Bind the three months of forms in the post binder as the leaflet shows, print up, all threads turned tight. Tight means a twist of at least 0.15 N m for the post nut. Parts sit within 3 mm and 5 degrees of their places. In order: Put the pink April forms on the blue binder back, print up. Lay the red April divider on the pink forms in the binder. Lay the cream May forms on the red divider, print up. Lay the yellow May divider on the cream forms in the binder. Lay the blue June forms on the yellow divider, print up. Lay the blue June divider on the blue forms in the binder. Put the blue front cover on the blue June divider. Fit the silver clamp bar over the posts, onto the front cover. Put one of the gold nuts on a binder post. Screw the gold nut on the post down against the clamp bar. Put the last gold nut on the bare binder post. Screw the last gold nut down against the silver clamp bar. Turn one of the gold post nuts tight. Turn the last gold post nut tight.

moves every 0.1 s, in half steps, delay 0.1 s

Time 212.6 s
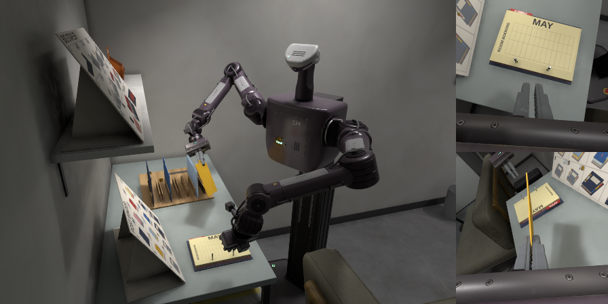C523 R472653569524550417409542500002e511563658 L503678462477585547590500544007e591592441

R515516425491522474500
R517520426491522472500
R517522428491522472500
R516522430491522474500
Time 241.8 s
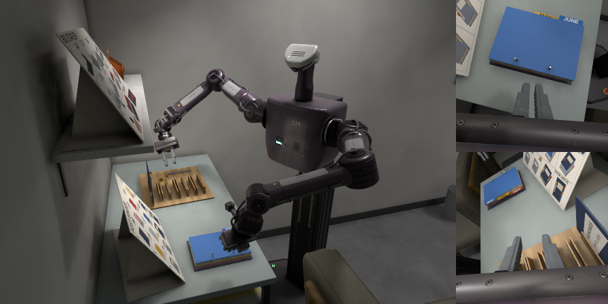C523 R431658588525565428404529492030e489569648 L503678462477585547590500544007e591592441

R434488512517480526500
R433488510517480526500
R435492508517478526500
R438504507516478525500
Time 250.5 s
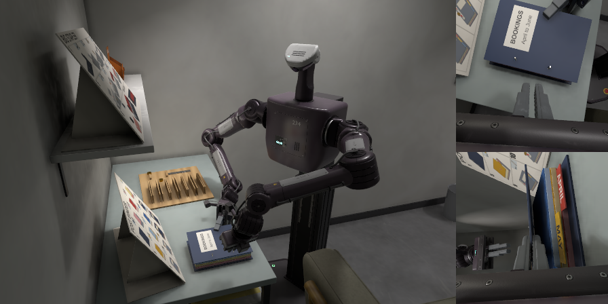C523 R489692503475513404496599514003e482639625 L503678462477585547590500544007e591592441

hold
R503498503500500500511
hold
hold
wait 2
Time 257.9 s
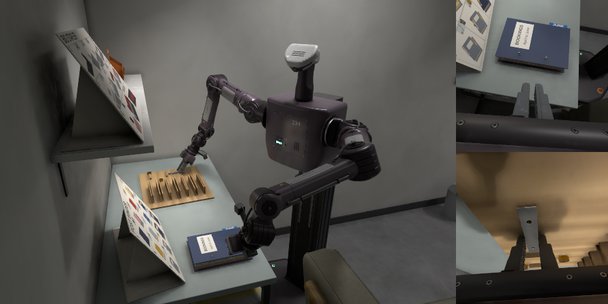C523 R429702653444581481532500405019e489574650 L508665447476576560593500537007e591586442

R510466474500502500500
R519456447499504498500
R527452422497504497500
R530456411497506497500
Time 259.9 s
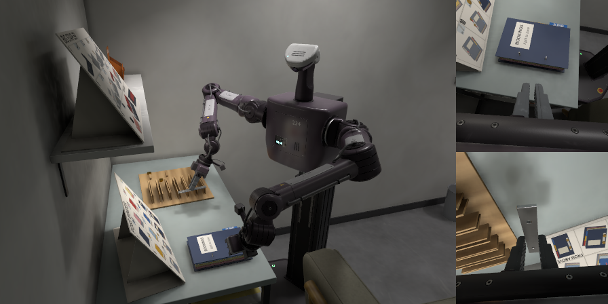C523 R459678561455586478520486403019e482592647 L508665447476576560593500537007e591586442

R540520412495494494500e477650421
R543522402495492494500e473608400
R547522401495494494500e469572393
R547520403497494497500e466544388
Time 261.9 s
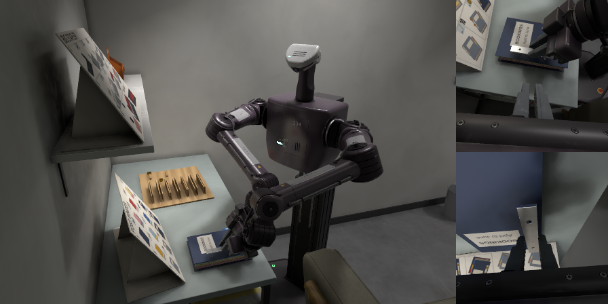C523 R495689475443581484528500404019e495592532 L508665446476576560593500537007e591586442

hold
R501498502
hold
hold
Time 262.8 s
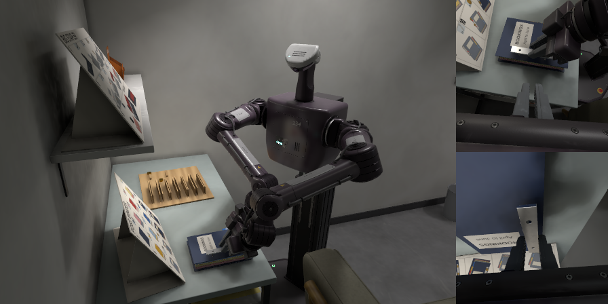C523 R495690476444581483528500404019e495592532 L508665446476576560593500537007e592586442

hold
hold
R499500502
R499502502
R499502502
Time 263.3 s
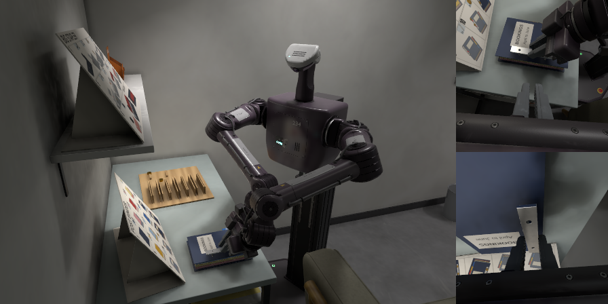C523 R495690476444581483528500404019e495592532 L508665446476576560593500537007e592586442

R499502502
R499504502
R499506502
R499510504
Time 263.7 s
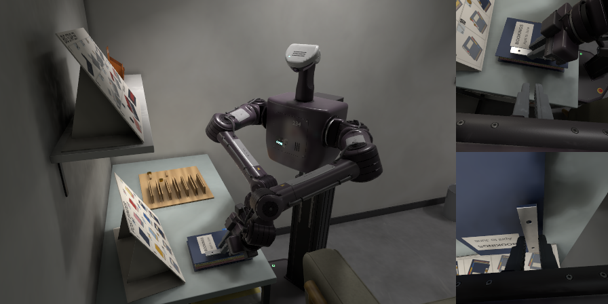C523 R495691475443581483528500404019e495593532 L508665446476576560593500537007e592586442

R501514504
R501514504
R499514504
R498508506
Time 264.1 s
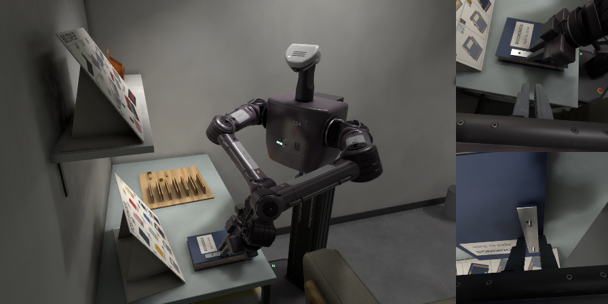C523 R495695475444581483528500404019e495595532 L508665446476576560593500537007e592586442

R496504505
R499504504
R503504503
hold
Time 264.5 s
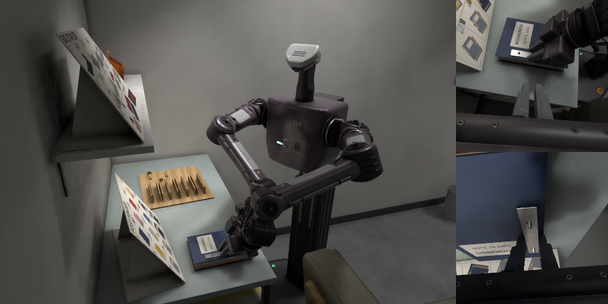C523 R495695475443581483528500404019e495595532 L508665446476576560593500537007e591586442

R501504504
hold
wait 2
R498504506
R496504507
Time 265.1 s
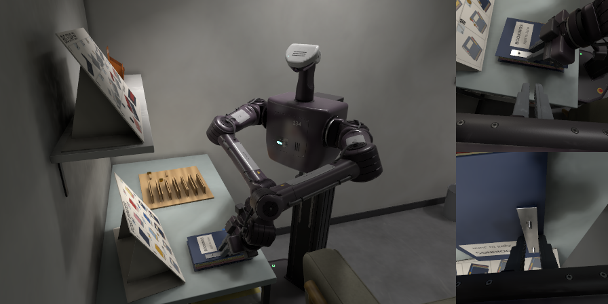C523 R495695475443580483528500404019e495595532 L508665446476576560593500537007e591586442

R501504504
R503504503
hold
R501504504
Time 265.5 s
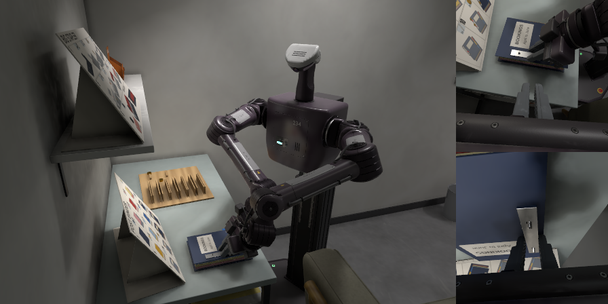C523 R495695475443580483528500404019e496595532 L508665446476576560593500537007e591586442

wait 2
R496504505
R496504507
R501504504
R506504502
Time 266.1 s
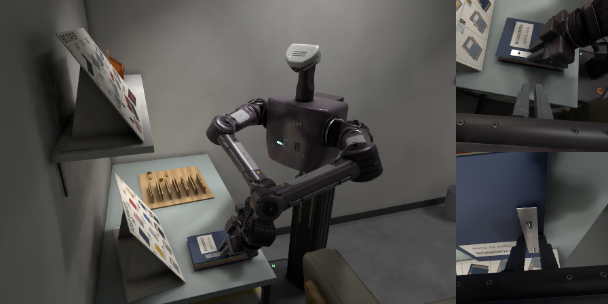C523 R495695475443581483528499404019e495595532 L508665446476576560593500537007e591586442

R503504503502498501500
R501504504501496498500
R498502506501500498500
R498502506500506500500
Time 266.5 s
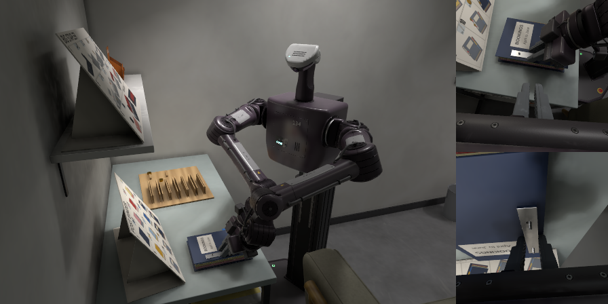C523 R495695475443581483529500404019e495595532 L508665446476576560593500537007e591586442

R499502504500504500500
R499502504500500500500
R499502504501498498500
hold
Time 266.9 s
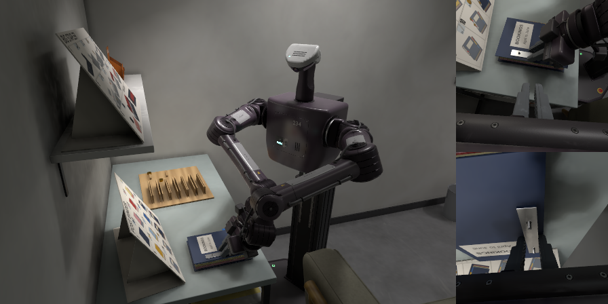C523 R495695475443581484528500404019e496596532 L508665446476576560593500537007e591586442

hold
R501502504500500500515
hold
hold
hold
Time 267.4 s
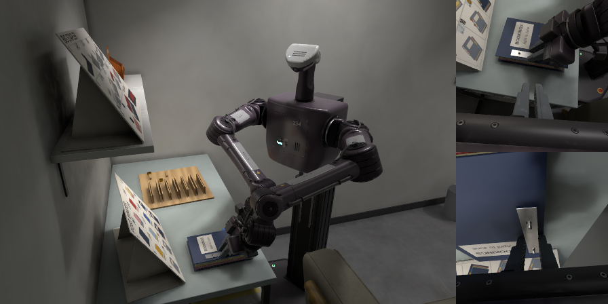C523 R495695475444581483528500404024e495595532 L508665446476576560593500537007e591586442

hold
R498502506
hold
R498496506
R496488505
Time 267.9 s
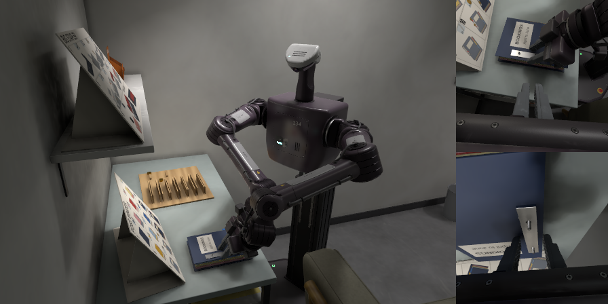C523 R495695475444581483528500404034e495595532 L508665446476576560593500537007e591586442

R490470505497504495500
R483454508493512488500e468466524
R464444510486522475500e449438546
R449442518481528465512e427442571 L500498506
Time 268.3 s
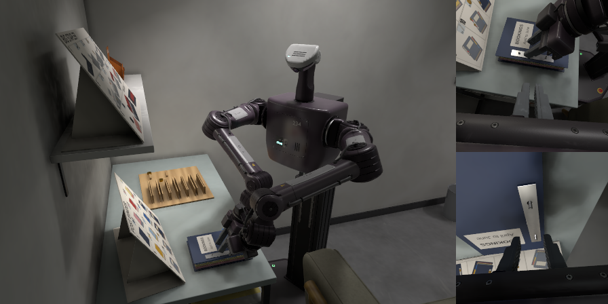C523 R492688476448584484522495403034e491591535 L508665446476576560593500537007e591586442

R437454544482530470500e418464591 L499502512500494500500
R432470568486530477500e424484597 L498506520500488500500
R434482583490528485500e437492594 L501510534499480502500
R438488590494524492500e451490590 L500512544501472504500
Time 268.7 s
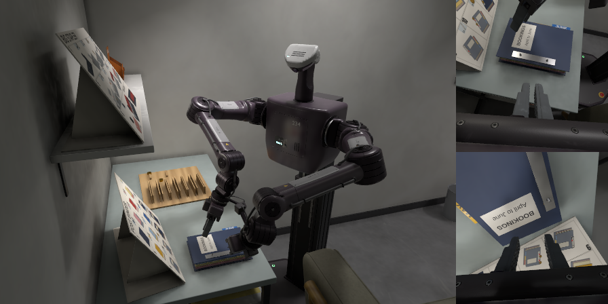C523 R478679487462591483497480402044e475582554 L508666449472576558590500543007e595588441

R442494593497522497500 L500512552501466504500
R441496595499522498500 L496514555501462504500
R442500598498520499500 L496516557501462504500
R442500598498518501500 L495518561501464504500
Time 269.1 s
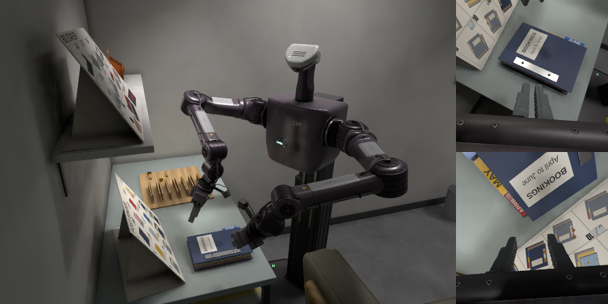C523 R465678507463592486480478405046e465580574 L507670460456575549576503565007e610596438

R442500598499518502500e487500588 L494518563501464504500
R444502598502518501500e494500586 L496520563499462504500
R447502597501518502500e499506589 L498524566499462504500
R446502599501518502500e505512591 L499524568501464504500
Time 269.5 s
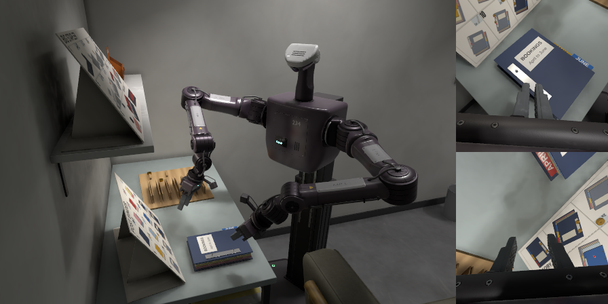C523 R452678529461591491467477408046e462580595 L506674474442574534555504584007e618602438

R447502597501516502500 L499522562501464504500
R449504598501516504500e516532594 L500520558501464504500
R448504600501516504500 L501520554501464504500
R448504600501516502500 L503518549500464506500
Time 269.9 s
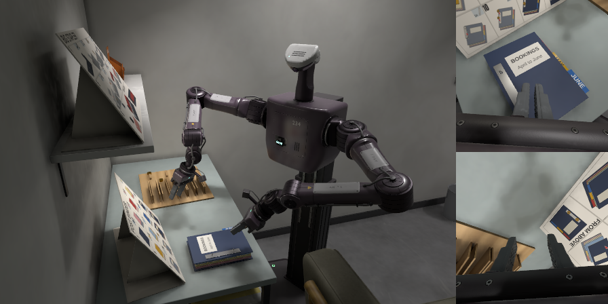C523 R441679550458590497457476413046e465585617 L506679488432571518530505595007e618609439

R449502598503516503500 L506514543500464506500
R451502598503516505500 L505514539500462506500
R451504598503514505500 L505514535500462506500
R453504599503512503500 L507512533502464507500
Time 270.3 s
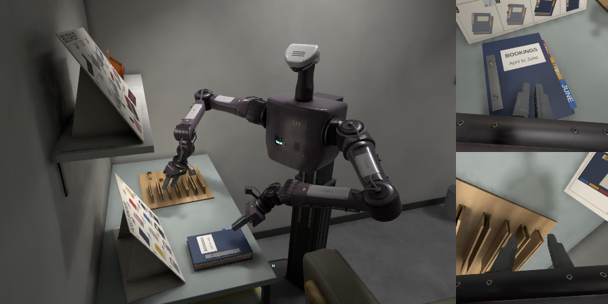C523 R429681572456590503447476419046e473592637 L506683497427568498502505600007e612618441

R453504599503512503500 L508510529502464507500
R453506599503510503500 L511510528500464506500
R455508599505508504500 L511512526500464506500
R455508599505504504500 L509514526500462506500
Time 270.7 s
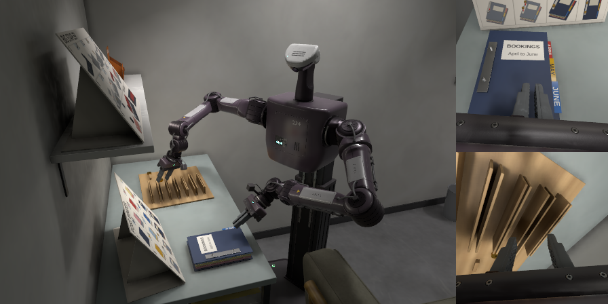C523 R418682594455589509441477422046e484598649 L508685504427565479474503597007e602625445

R457510598508500502500 L509516526500462506500
R461514599510492501500 L511520526500466506500
R473524594518472497500 L510524517500478506500
R486534585525454493500 L506528508499490502500
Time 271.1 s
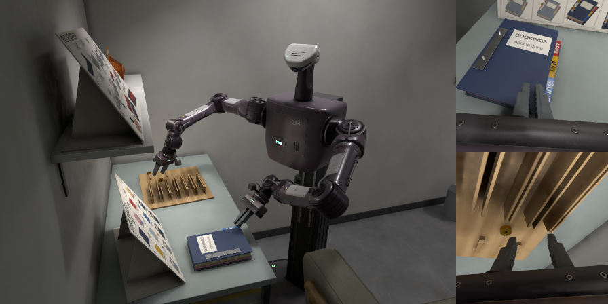C523 R408686616454588513444483419046e492601656 L509690510432562461450501587007e579624452

R497544562525452493500e512504508 L504524501500496500500
R502548538518460495500e502502501 L504518499
R501536519511476497500e491494495 L502510499
R504522507e487488494 L502506501
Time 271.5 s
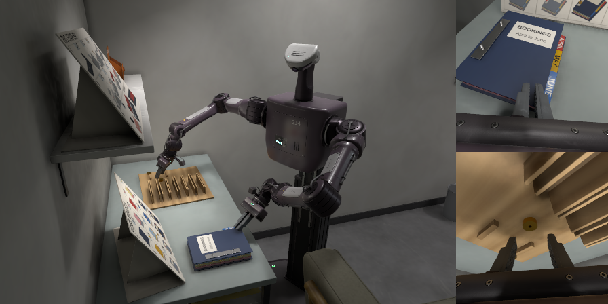C523 R407696629455588512472499404046e496602658 L509694510433562459448500585007e574625456

R504508499 L504506501
hold
hold
hold
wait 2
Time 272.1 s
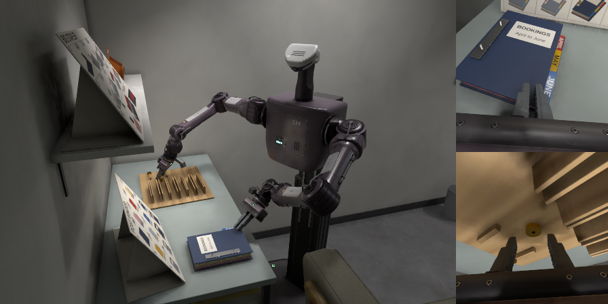C523 R407698629455588513474500403046e494600658 L509695510433561459448500585007e573624456

R503498497
R504496495
hold
hold
R502498501
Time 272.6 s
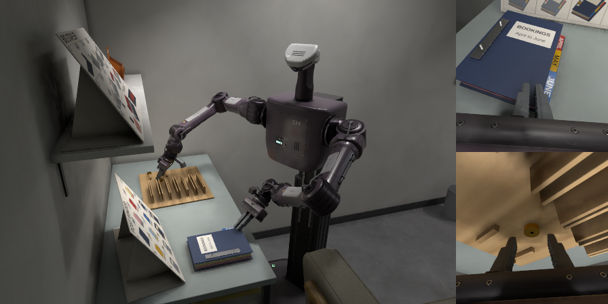C523 R407698628455588513474500403046e494600657 L509695510433561459448500585007e573624456

R502500501500500500494
R502504499
R502510499
R504514499
R504516499e485488494
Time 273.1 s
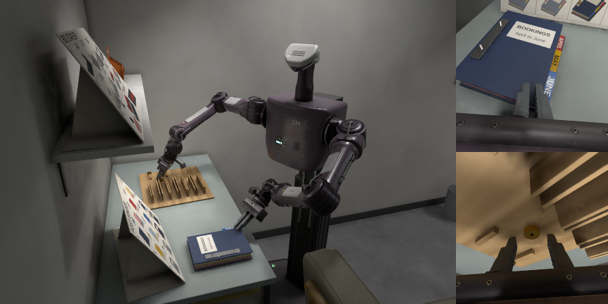C523 R407699628455588513474500403040e493600657 L509695510433561459448500585007e573624456

R504510499
R502502499
hold
R502498501500500500460
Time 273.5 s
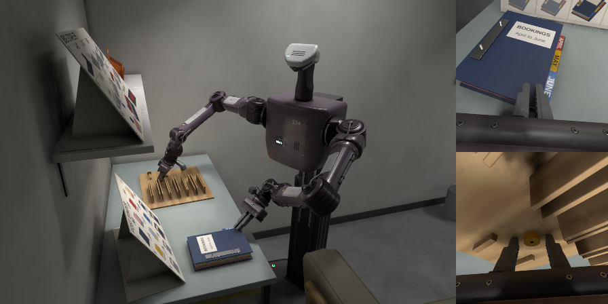C523 R408702628455588513474500403040e492599656 L509695510433561459448500585007e573624456

hold
hold
hold
hold
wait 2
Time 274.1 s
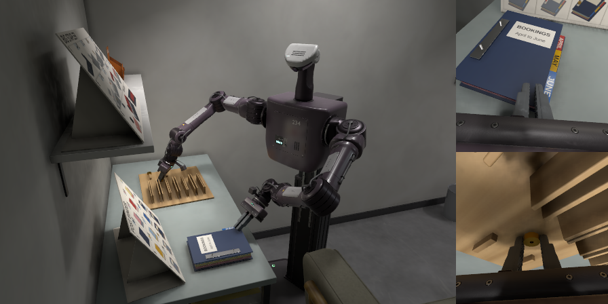C523 R408702628455588513474500403024e491599656 L509695510433561459448500585007e573624456

hold
R502490499
R502480499499500502500
R508460494498498501500
R515442485496498501500
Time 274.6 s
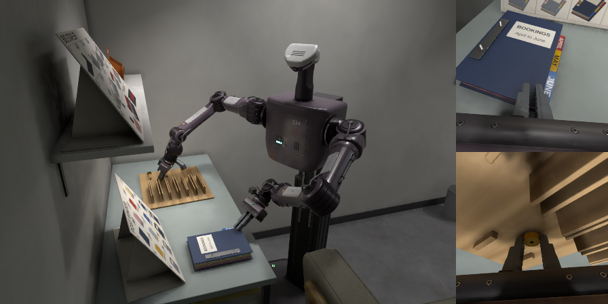C523 R408700628455588513474500403024e493599657 L509695510433561459448500585007e573624456

R532428470491496502500
R544424448487492502500e550514527
R552444428487490501500
R553470409487488496500
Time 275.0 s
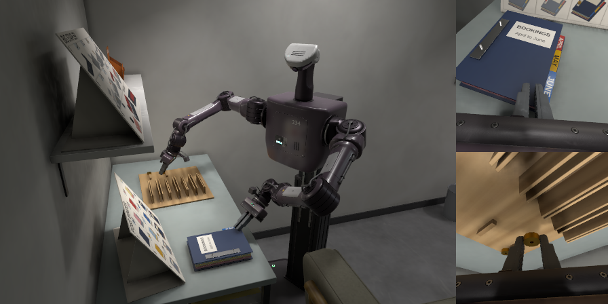C523 R414686621453588505478493403024e502600662 L509695510433561459448500585007e573624456

R552490399487488494500
R551498396488488492500e476504489
R551502396488486492500
R551504396488486492500
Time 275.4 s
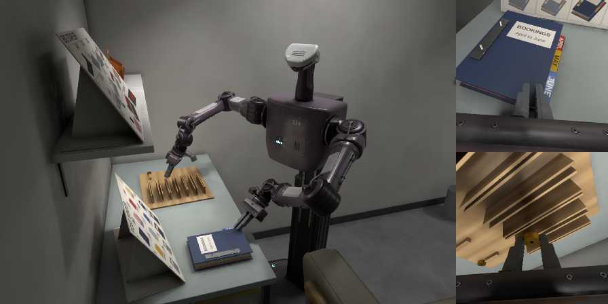C523 R425682600456590493486485402024e501601662 L509695510433561459448500585007e573624456

R552508399490488493500
R551508396490488493500
R551510396492488493500
R550508398492488493500
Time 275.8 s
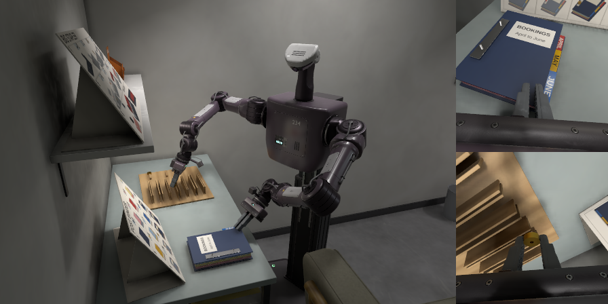C523 R435684577462591481494477403024e491599656 L509695510433561459448500585007e573624456

R550506400493486496500
R550504400495486496500
R550502400498486499500e434486418
R550502400500486500500
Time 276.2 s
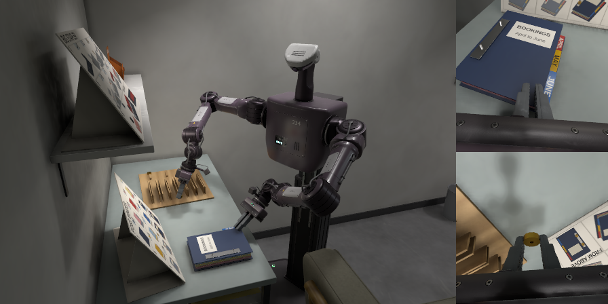C523 R446686555468591473503473404024e478597643 L509695510433561459448500585007e573624456

R550500400499484502500
R551500402501484502500
R549498404505484506500e460486380
R549496402506484508500
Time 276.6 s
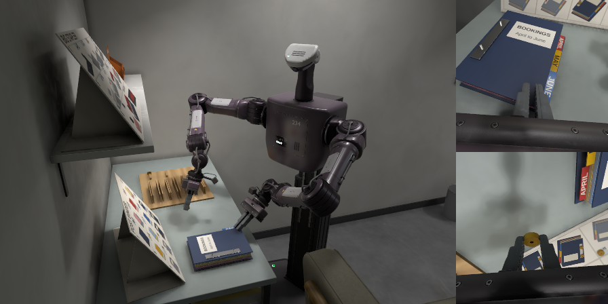C523 R456687533470591470514473405024e466594622 L509695510433561459448500585007e573624456

R551494402505484510500
R553494403507482510500
R551492402509482511500
R551492404511482512500e519494362
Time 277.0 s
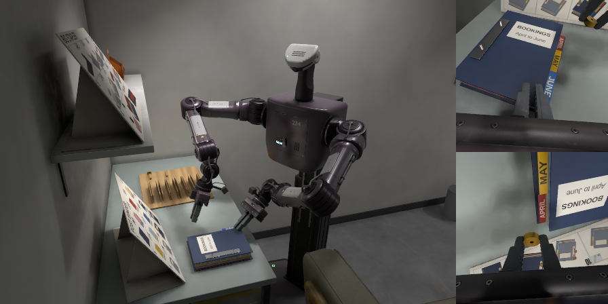C523 R467686511468590471528480406024e461592593 L509695510433561459448500585007e573624456

R551494404511482514500e533494366
R551496404509482513500e542500377
R553502405509482511500e551508388
R548504408509482511500e557512396
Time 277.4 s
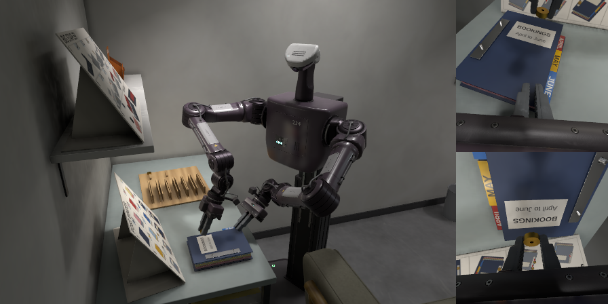C523 R477685490464589474542491410024e467591565 L510695510433561459448500585007e573624456

R537510430507486510500e553510418
R526516453504490507500e539512445
R513516477
R505510491500498500500
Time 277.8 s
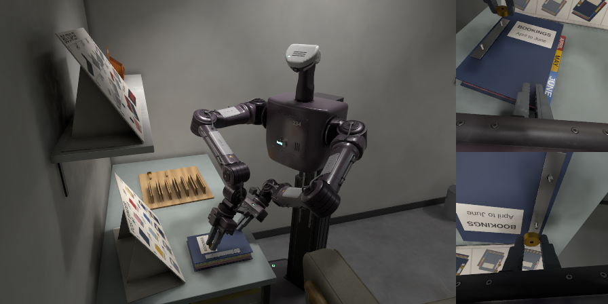C523 R486688474460588475551500414024e478594547 L510695510433561459448500585007e573625456

R500504500
R501502502
hold
hold
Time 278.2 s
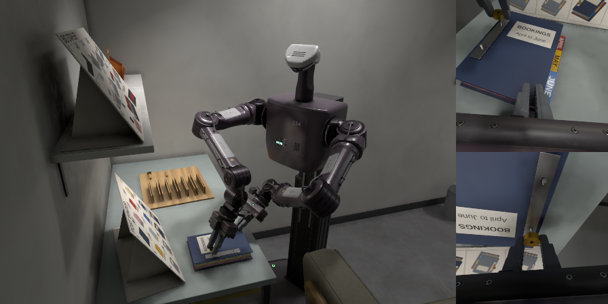C523 R486690472460588475552500415024e479595546 L510695510433561459448500585007e573625456

hold
hold
hold
R499500504
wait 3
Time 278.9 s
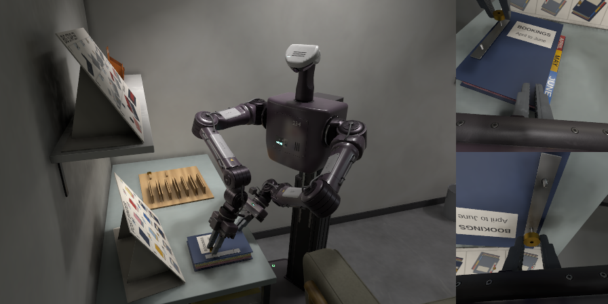C523 R486690473460588475552500415024e479595546 L510695510433561459448500585007e573625456

R499500502
R498502499
R496504499
R498504499
R499504502
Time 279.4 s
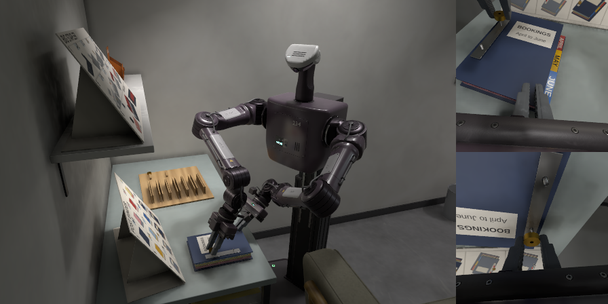C523 R485691472460588475552500415024e479595546 L510695510433561459448500585007e573625456

R501506502
R501508502
R502510501
R502514501
